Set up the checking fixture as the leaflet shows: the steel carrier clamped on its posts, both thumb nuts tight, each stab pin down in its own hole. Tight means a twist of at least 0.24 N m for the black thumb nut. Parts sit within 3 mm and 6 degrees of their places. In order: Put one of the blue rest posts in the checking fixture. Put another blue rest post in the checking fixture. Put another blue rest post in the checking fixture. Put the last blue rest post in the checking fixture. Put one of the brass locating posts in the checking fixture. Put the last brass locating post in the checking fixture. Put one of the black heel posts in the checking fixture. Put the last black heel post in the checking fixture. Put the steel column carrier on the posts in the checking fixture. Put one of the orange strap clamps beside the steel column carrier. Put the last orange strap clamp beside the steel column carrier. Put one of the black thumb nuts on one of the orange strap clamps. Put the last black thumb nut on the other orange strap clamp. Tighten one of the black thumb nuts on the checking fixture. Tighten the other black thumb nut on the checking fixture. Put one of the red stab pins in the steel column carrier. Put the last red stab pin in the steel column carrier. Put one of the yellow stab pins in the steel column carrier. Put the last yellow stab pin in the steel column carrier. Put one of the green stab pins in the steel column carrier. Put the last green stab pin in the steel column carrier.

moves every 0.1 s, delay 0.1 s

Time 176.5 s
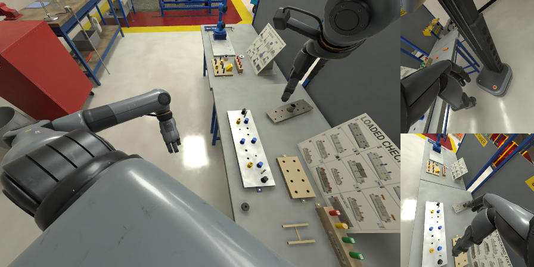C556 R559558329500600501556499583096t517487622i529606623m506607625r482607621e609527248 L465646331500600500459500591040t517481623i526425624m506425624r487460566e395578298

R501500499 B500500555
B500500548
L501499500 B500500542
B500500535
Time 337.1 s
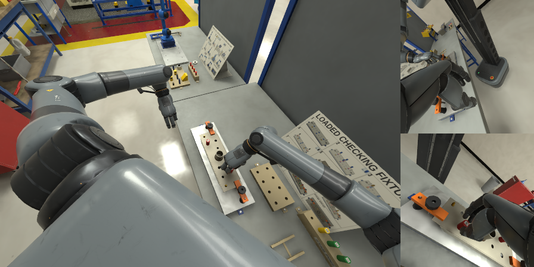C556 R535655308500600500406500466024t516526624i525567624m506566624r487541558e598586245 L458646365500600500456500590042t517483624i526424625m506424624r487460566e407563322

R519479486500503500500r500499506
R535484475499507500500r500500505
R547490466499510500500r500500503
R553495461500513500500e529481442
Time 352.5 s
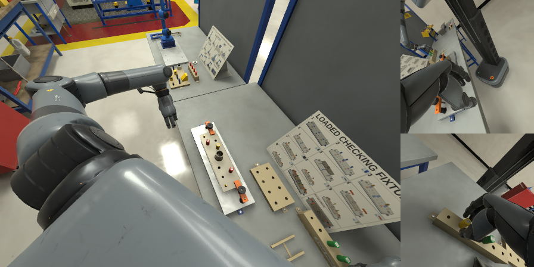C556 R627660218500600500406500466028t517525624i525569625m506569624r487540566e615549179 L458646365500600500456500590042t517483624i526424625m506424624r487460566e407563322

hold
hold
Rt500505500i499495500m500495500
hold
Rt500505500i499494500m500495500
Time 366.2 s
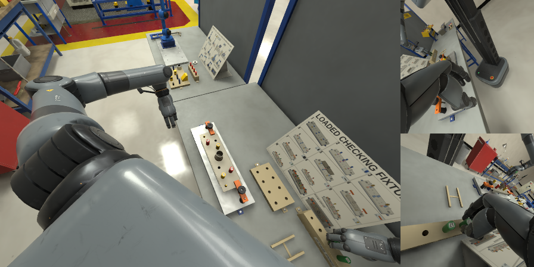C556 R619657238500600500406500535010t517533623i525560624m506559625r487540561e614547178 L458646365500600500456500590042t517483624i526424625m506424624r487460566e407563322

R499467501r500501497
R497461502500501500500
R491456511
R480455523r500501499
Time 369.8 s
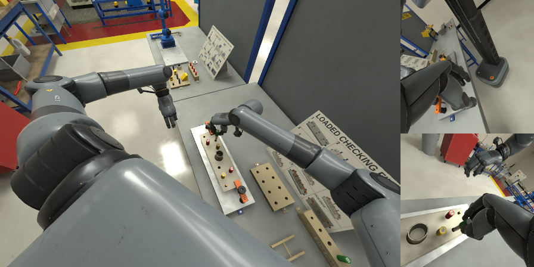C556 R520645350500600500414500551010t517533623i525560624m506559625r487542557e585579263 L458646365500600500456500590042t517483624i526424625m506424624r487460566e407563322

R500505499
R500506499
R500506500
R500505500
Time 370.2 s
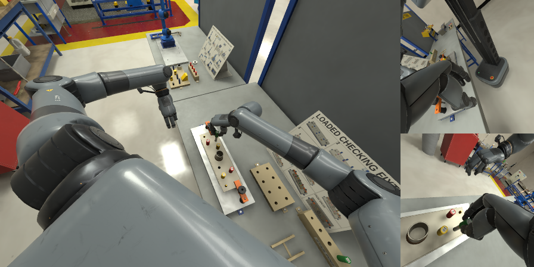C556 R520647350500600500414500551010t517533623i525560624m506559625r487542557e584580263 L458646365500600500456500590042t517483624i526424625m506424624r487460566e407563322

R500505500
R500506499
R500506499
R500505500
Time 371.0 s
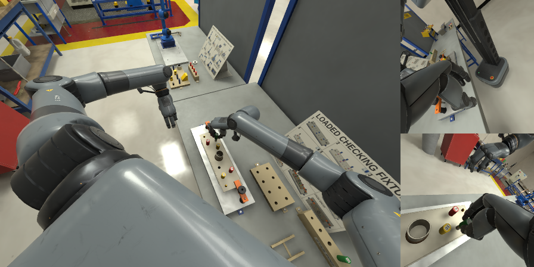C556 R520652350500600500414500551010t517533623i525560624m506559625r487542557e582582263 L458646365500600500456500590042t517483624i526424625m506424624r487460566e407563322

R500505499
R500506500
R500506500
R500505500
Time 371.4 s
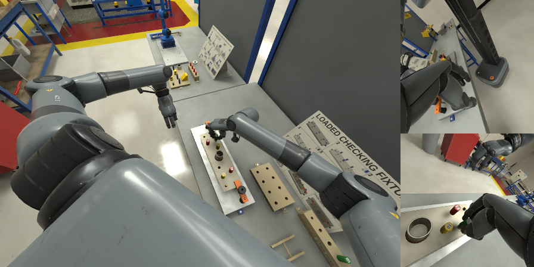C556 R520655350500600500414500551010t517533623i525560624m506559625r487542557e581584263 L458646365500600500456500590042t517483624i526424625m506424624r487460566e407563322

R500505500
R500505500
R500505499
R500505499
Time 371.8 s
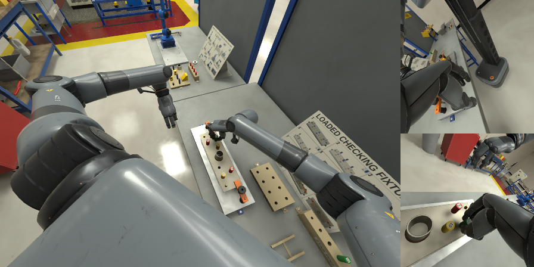C556 R520657350500600500414500551010t517533623i525560624m506559625r487542557e580584263 L458646365500600500456500590042t517483624i526424625m506424624r487460566e407563322

R500503500
hold
R500500500
hold
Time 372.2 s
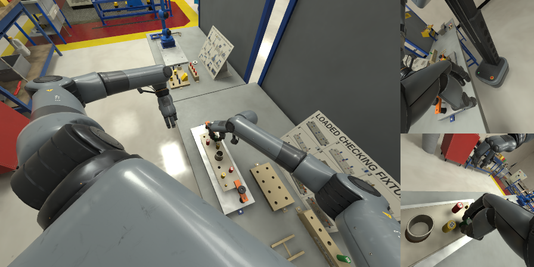C556 R520658350500600500414500551010t517533623i525559624m506559624r487542557e579585264 L458646366500600500456500590042t517483624i526424625m506424624r487460566e407563322

hold
hold
hold
hold
Rt501509498i500495499m500496498
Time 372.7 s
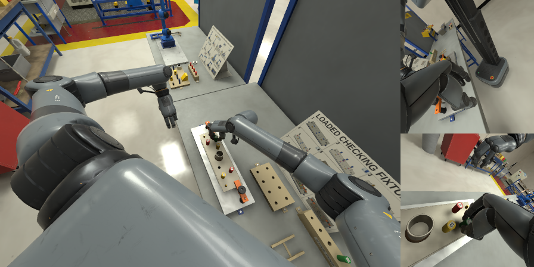C556 R520658350500600500414500551010t517533623i525560624m506559625r487542557e579585263 L458646365500600500456500590042t517483624i526424625m506424624r487460566e407563322

R500499500t500501500i500499500m500499500
Rt500499500i500501500m500501500
R501499500t500499500i500502500m500502500
R500498500t500499500i500502500m500502500
R500496500t500498500i500503500m500503500
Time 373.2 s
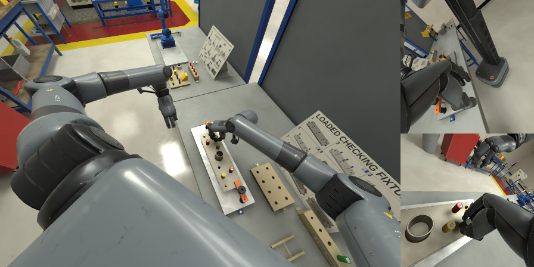C556 R520658350500600500414500551014t517530624i525561625m506561625r487542557e580585263 L458646365500600500456500590042t517483624i526424625m506424624r487460566e407563322

R500489500t500492500i501508500m500509500r500499503
R502482499t500492500i501508500m500509500r500499505
R508479492t500495500r500498506
R516480481r500499506
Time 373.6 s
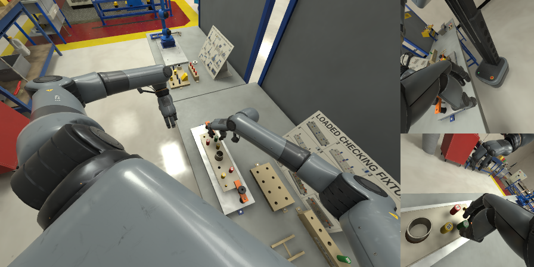C556 R520653350500600500414500551028t517524624i525568625m506569625r487541560e582583263 L458646365500600500456500590042t517483624i526424625m506424624r487460566e407563322

R528485467500497501500i500501500
R538490456500495501500r500500503
R543495450499493500500e542492458
R544499449499491500500e538488456
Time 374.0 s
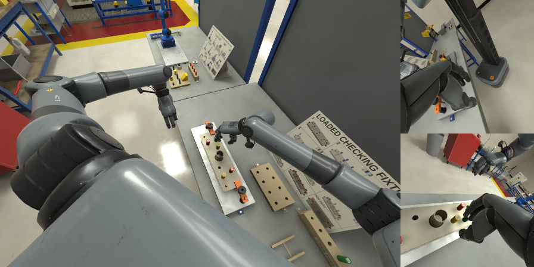C556 R531646337500600501412500548032t517522624i526571625m506571625r487540566e597582251 L458646365500600500456500590042t517483624i526424625m506424624r487460566e407563322

R543500449499490500500
R543500449499490500500
R543499449499490500500
R544499449499490501500
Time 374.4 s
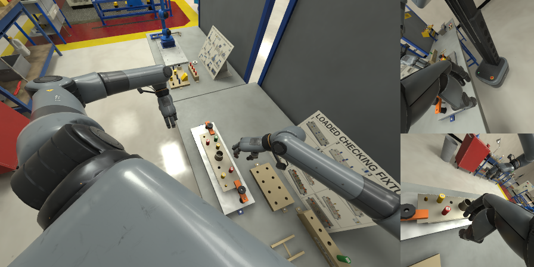C556 R549646315501600501407500536032t517522624i526571625m506571625r487540567e611577231 L458646365500600500456500590042t517483624i526424625m506424624r487460566e407563322

R544499449499490501500
R544500448498490500500
R544500449498490500500e509475460
R544500450499490500500e506473462
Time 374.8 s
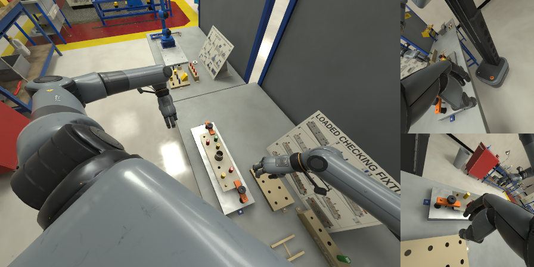C556 R567645294500600501402500522032t517522624i526571625m506571625r487540567e618569211 L458646365500600500456500590042t517483624i526424625m506424624r487460566e407563322

R544499450499490500500
R544499449499490501500
R544499448499490501500
R545500448499490500500
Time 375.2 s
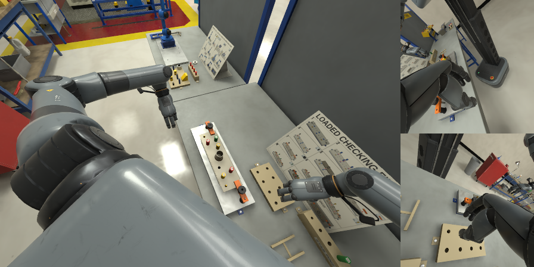C556 R586645272500600501400500508032t517522624i526571625m506571625r487540567e619557195 L458646365500600500456500590042t517483624i526424625m506424624r487460566e407563322

R545500449499490500500
R544499450499490500500
R544500449499491500500
R543501450500492500500
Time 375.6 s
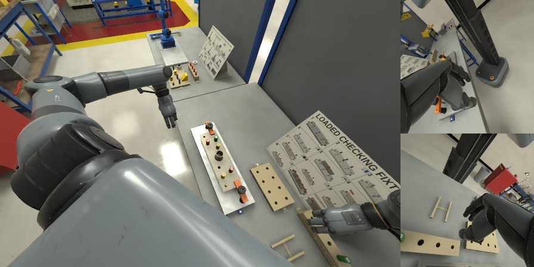C556 R604645250500600501400500493032t517522624i526571625m506571625r487540567e616548184 L458646365500600500456500590042t517483624i526424625m506424624r487460566e407563322

R538505456500494500500
R531510464499497500500
R520513477
R511513489e502504504
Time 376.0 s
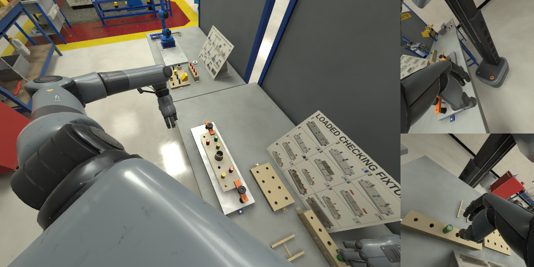C556 R620647231500600501401500484032t517522624i526571625m506571625r487540567e614543178 L458646365500600500456500590042t517483624i526424625m506424624r487460566e407563322

R504509496
hold
hold
hold
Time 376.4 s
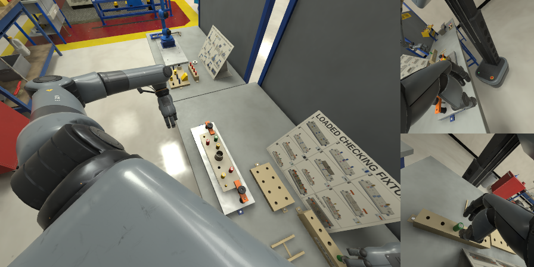C556 R623650228500600500401500484032t517522624i526571625m506571625r487540567e614544179 L458646365500600500456500590042t517483624i526424625m506424624r487460566e407563322

R500506499500499500500t500503500i500498500m500498500
R500512500t501505499i500497499m500497499
R500517500t500502500i500498500m500498500
R501518500
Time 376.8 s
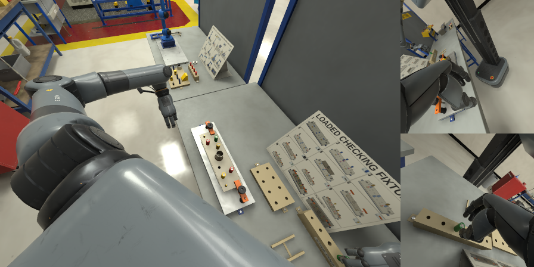C556 R623653228500600500401500484028t517525623i526569625m506569625r487540567e615546180 L458645365500600500456500590042t517483624i526424625m506424624r487460566e407563322

R500516500
R499511500
R500505499
hold
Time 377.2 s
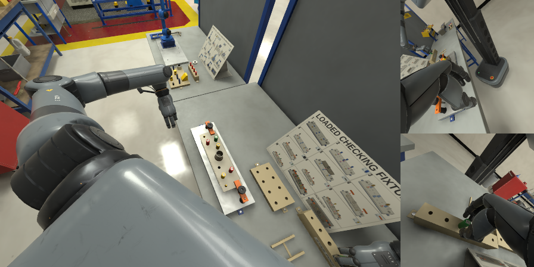C556 R623659228500600500401500484027t517525624i525569625m506569625r487540567e615551181 L458645365500600500456500590042t517483624i526424625m506424624r487460566e407563322

R500500500
hold
Rt500502500i500497500m500497500
Rt500505500i499494500m500494500
hold
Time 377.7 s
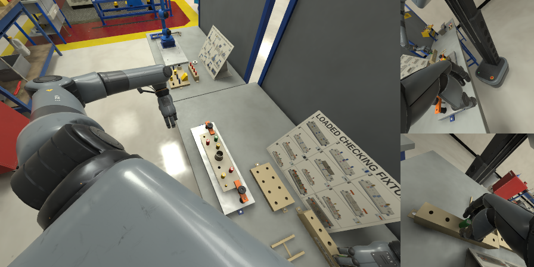C556 R623660228500600500401500484025t517526624i525567625m506567625r487540567e616551181 L458646365500600500456500590042t517483624i526424625m506424624r487460566e407563322

Rt500504500i499494500m500494500
Rt500504500i499494500m500494500
Rt500504500m500495500
Rt500502499i500497499m500498499
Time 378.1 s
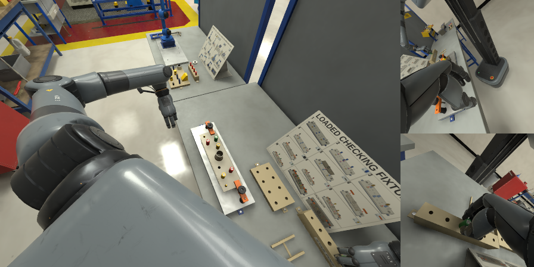C556 R623660228500600500401500484014t517530624i525560625m506560625r487540567e616551181 L458645365500600500456500590042t517483624i526424625m506424624r487460566e407563322

Rt501509497i500495498m500497498r500500498
Rt502515495i499493497m500494496r500500497
Rt502517495i499492497m500493497r500500497
R500498500i499491497m500493497r500500497
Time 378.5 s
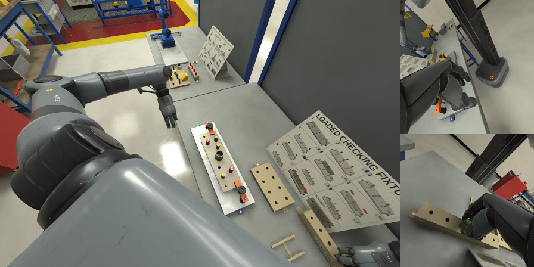C556 R623660228500600500401500484011t517532623i525559625m506558624r487540564e615551181 L458645365500600500456500590042t517483624i526424625m506424624r487460566e407563322

R500490500r500500497
R500481500r500500497
R500475500r500500497
R499471501
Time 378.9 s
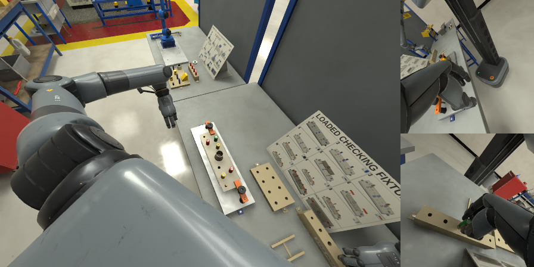C556 R623654228500600500401500484010t517532623i525560625m506558624r487540561e615548180 L458645365500600500456500590042t517483624i526424625m506424624r487460566e407563322

R498465502r500501497
R495459504
R485456513
R472457523r500501499
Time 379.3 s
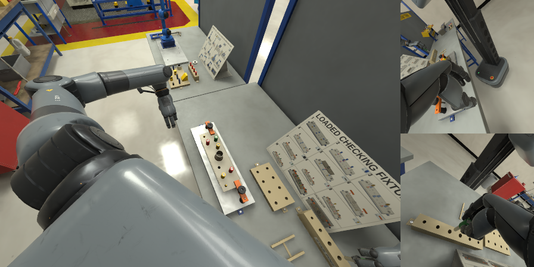C556 R621639230500600500401500484010t517532623i525560625m506558624r487541557e613538177 L458645365500600500456500590042t517483624i526424625m506424624r487460566e407563322

R459470533
R452485539
R448496543
R448500543
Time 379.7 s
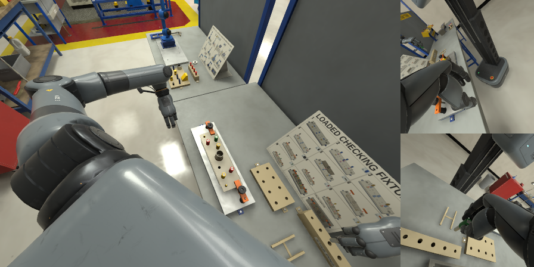C556 R604628244501600500401500483010t517532623i525560625m506558624r487542557e613534177 L458646365500600500456500590042t517483624i526424625m506424624r487460566e407563322

R448500543e513527526
R448500542e512528531
R447500542e510531537
R447500542e507534542
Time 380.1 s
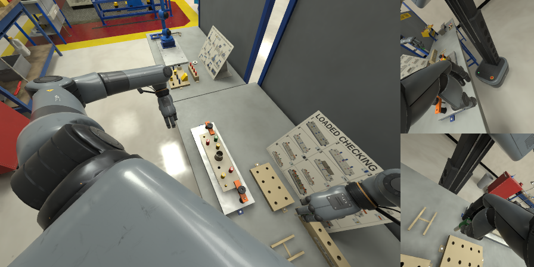C556 R581628263500600499401500483010t517532623i525560625m506558624r487542557e618546188 L458646365500600500456500590042t517483624i526424625m506424624r487460566e407563322

R448500543501500500500e504532546
R448500543
R448500543
R448500542
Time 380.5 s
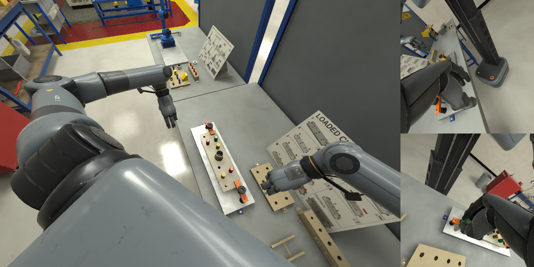C556 R559628281500600499401500483010t517532623i525560625m506558624r487542557e620560208 L458646365500600500456500590042t517483624i526424625m506424624r487460566e407563322

R447500542
R447501542e478517558
R449506542e473514556
R452513540501500500500e468515550
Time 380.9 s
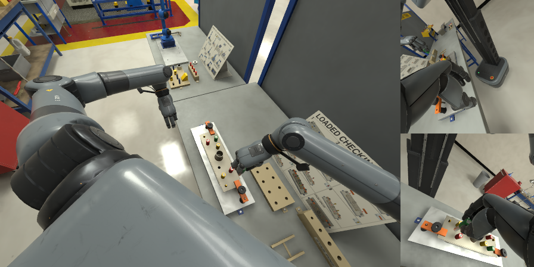C556 R536628299500600499401500483010t517532623i525560625m506558624r487542557e613570233 L458646365500600500456500590042t517483624i526424625m506424624r487460566e407563322

R462525531e470516537
R475533520
R488530510
R497522503
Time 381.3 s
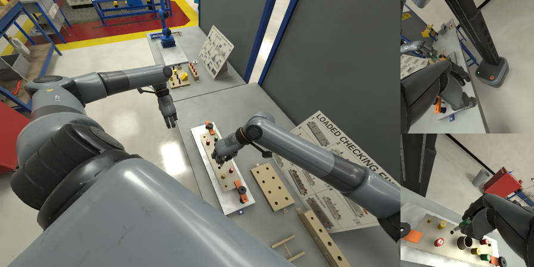C556 R522639311500600499401500483010t517532623i525560625m506558624r487542557e601577250 L458646365500600500456500590042t517483624i526424625m506424624r487460566e408563322

R501512500
hold
hold
hold
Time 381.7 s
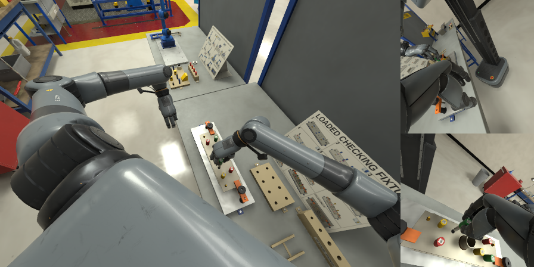C556 R521643312500600500401500483010t517532623i525560625m506558624r487542557e598580251 L458646365500600500456500590042t517483624i526424625m506424624r487460566e407563322

R501502500
R501504500
R501505500
R501505501
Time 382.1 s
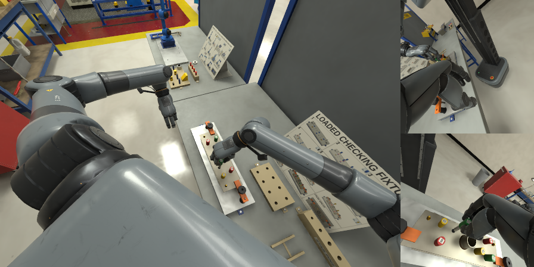C556 R521644312500600500401500483010t517532623i525560625m506558624r487542557e598580251 L458646365500600500456500590042t517483624i526424625m506424624r487460566e407563322

R500505501
R500505500
R500505500
R500506500
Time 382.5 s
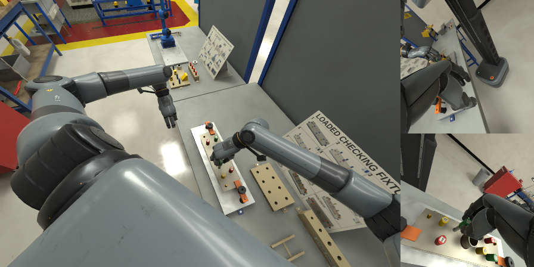C556 R522647312500600500401500483010t517532623i525560625m506558624r487542557e598581251 L458646365500600500456500590042t517483624i526424625m506424624r487460566e407563322

R500506499
R501506499
R500505500
R500505500
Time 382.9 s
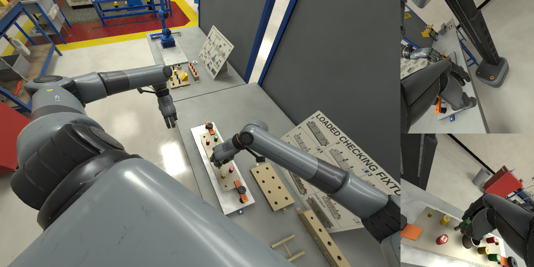C556 R522649312500600500401500483010t517532623i525560625m506558624r487542557e597582250 L458646365500600500456500590042t517483624i526424625m506424624r487460566e407563322

R500506500
R500506499
R500505500
R500505500
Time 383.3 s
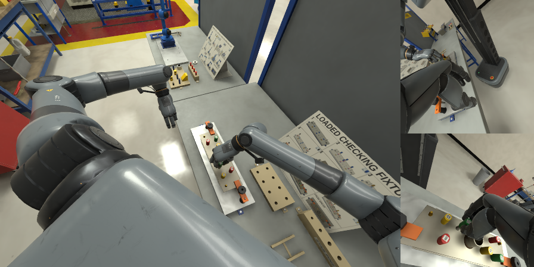C556 R522652312500600500401500483010t517532623i525560625m506558624r487542557e596583250 L458646365500600500456500590042t517483624i526424625m506424624r487460566e407563322

R500505500
R500506500t501516495i499490497m500494498r500501500
R500506500
R500506499
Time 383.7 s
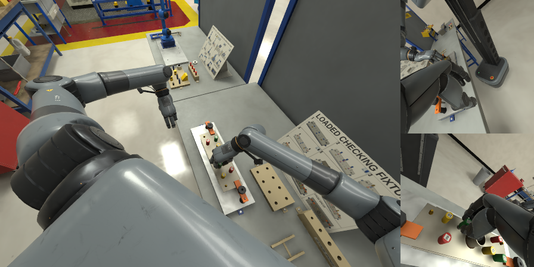C556 R521654312500600500401500483010t517533623i525560625m506559625r486542557e596584250 L458646365500600500456500590042t517483624i526424625m506424624r487460566e407563322

R500505499
R500505499
R500506500
R500506500
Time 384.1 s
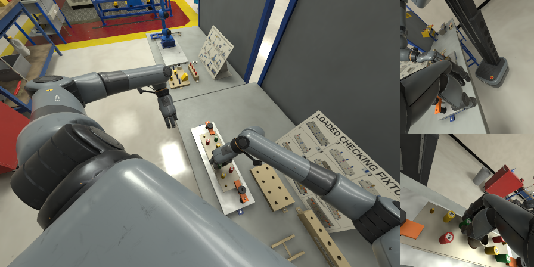C556 R522657312500600500401500483010t516533623i525559625m506559625r486543557e595585250 L458646365500600500456500590042t517483624i526424625m506424624r487460566e407563322

R500505500
R501503500
R500500500
hold
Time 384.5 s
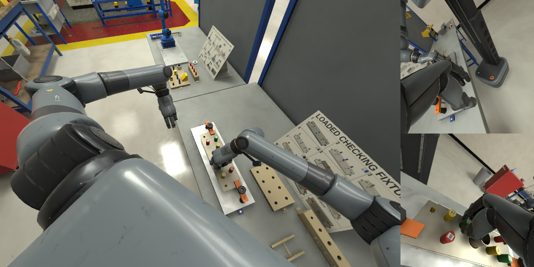C556 R522658312500600500401500483010t516533623i525559625m506559625r486543557e594586250 L458646365500600500456500590042t517483624i526424625m506424624r487460566e407563322

hold
hold
hold
hold
Rt502515495
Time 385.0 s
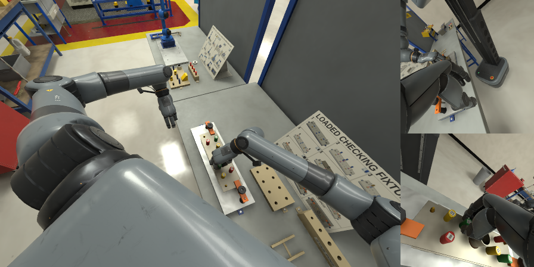C556 R521658312500600500401500483010t516533623i525559625m506559625r486543557e594586250 L458646365500600500456500590042t517483624i526424625m506424624r487460566e407563322

R501500500t501507498i500496499m500497499
R501499500t500499500i500501500m500501500
hold
R500498500t500499500i500501500m500502500
Rt500498500i500502500m500502500
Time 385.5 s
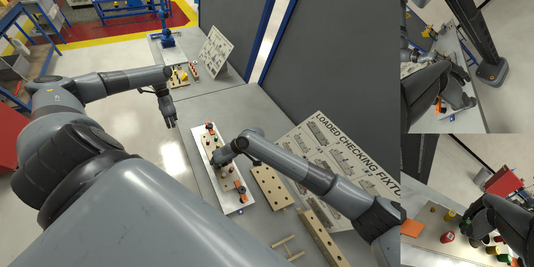C556 R522658312500600500401500483014t516531623i525561625m506560625r486543557e594586250 L458646365500600500456500590042t517483624i526424625m506424624r487460566e407563322

R500497500t500497500i500503500m500503500
R500490500t500491500i501510500m500509500r500499504
R501483500t501487500i501514499m500514499r500499505
R509478500500501500500t501484500i502517499m500517499r500499505
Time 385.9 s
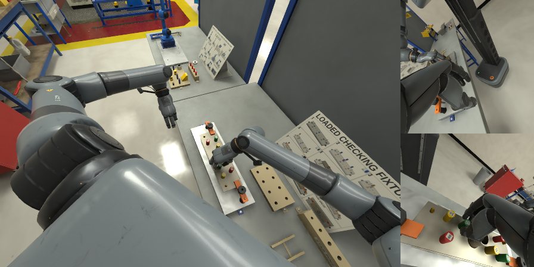C556 R522656312500600500401500483022t516527623i525565625m506565625r487542558e595585250 L458646365500600500456500590042t517483624i526424625m506424624r487460566e407563322

R521477501500503500500t500483500i502517500m500518500r500499505
R537478504500508500500t500486500i501514500m500515500r500499505
R551480505499514500500t500492500m500509500
R559482504499520500500
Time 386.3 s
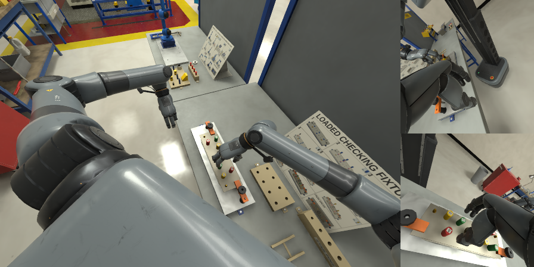C556 R530646313500600501401500489064t516507624i527587625m506587625r487541565e602580246 L458646365500600500456500590042t517483624i526424625m506424624r487460566e407563322

R561483502500523500500e527483464
R561483498500525500500e525481461
R561483494500525500500
R559483487500525500500
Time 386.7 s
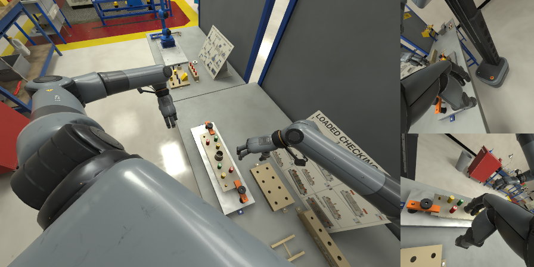C556 R556638314500600500402500522070t517503624i528590625m506590624r487541566e613573230 L458646365500600500456500590042t517483624i526424625m506424624r487460566e407563322

R557482482500525500500
R555481475499525500500
R552481469499524499500e507467448
R548482463499524499500e502462446
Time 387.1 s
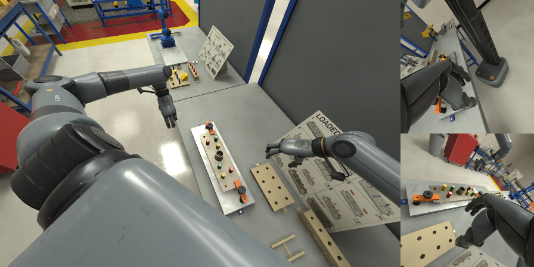C556 R581630306500600500417500556070t517503624i528590625m506590624r487541566e619564209 L458646365500600500456500590042t517483624i526424625m506424624r487460566e407563322

R543482458500525500500e495457445
R539482453500525500500e488450447
R535483450500524500500
R531485447499523500500
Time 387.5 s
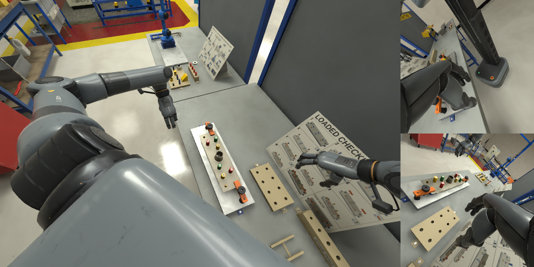C556 R600623288500600500443500582070t517503624i528590625m506590624r487541566e617546186 L458647365500600500456500590042t517483624i526424625m506424624r487460566e407564322

R528486447499521500500
R524492452499515500500
R520498460500508500500
R514506474499503500500
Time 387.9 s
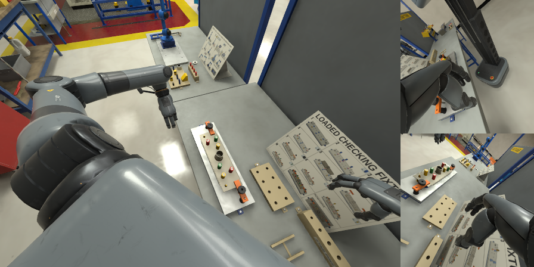C556 R612617266500600500470500595070t517503624i528590625m506590624r487541566e605521172 L458646365500600500456500590042t517483624i526424625m506424624r487460566e407563322

R508510487499501500500
R504509495
hold
hold
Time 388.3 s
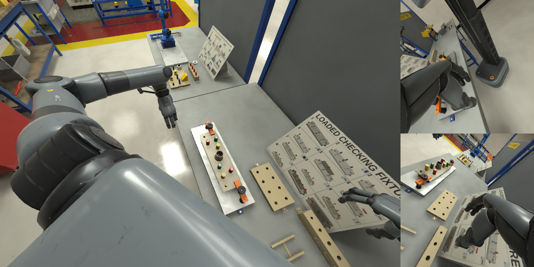C556 R615620259500600500473500596070t517503624i528590625m506590624r487541566e602517170 L458646365500600500456500590042t517483624i526424625m506424624r487460566e407563322

hold
hold
hold
R500500500
